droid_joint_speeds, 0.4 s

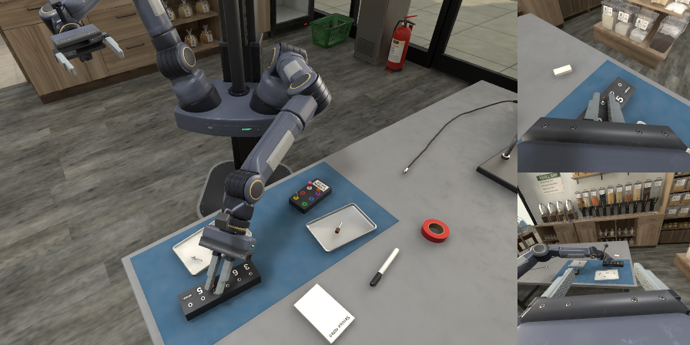R joints 7 -7 -18 107 63 66 77, 443 -246 378, 64 74 -22, 75 -66 -3, 110. L joints 9 76 38 46 101 -25 23, 826 93 49, 76 -22 -62, -28 -96 0, 15. Torso joints 419. Camera 1159 259 701, -73 -12 -68, -12 99 -4

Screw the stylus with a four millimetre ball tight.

[0.00, 0.00, 0.00, 0.00, 0.00, 0.00, 0.00, 0.00, -0.57, 0.09, -0.71, -0.22, -0.55, -0.58, 1.84, 0.87, 0.000]
